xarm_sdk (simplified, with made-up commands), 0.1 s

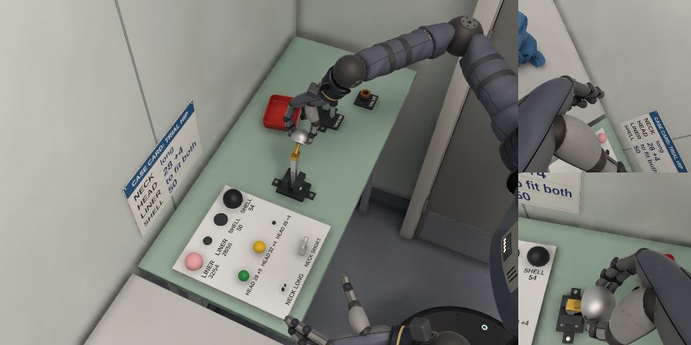R 559 -342 1008, 5 38 -92, 79 -58 -20, 39, tips 15 17 124, 24 71 125, 6 71 125, -10 43 56, -22 42 51. L 497 168 1169, 61 -78 -14, -74 -62 26, 96, tips 15 12 123, 21 -106 124, 4 -106 125, -13 -107 122, -28 -104 102. Camera 523 558 2058, 10 -59 -80, -99 -12 -3
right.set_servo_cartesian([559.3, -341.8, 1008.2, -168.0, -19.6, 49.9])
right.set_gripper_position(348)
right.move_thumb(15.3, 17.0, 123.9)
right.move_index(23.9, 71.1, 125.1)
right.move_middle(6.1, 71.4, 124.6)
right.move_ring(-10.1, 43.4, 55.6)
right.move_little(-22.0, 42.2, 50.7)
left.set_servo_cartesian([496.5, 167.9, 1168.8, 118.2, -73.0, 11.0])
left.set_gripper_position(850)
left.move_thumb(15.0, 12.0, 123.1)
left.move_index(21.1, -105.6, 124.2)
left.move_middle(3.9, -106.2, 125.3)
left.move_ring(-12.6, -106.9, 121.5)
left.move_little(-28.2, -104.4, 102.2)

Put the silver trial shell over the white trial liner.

right.set_servo_cartesian([559.6, -340.6, 1003.7, -167.7, -19.3, 50.0])
right.set_gripper_position(216)
right.move_thumb(16.6, 37.3, 119.6)
right.move_index(22.7, 62.3, 123.2)
right.move_middle(6.0, 61.2, 121.4)
right.move_ring(-10.2, 43.7, 55.4)
right.move_little(-21.4, 41.7, 51.2)
left.set_servo_cartesian([498.2, 168.5, 1168.1, 118.1, -72.9, 11.1])
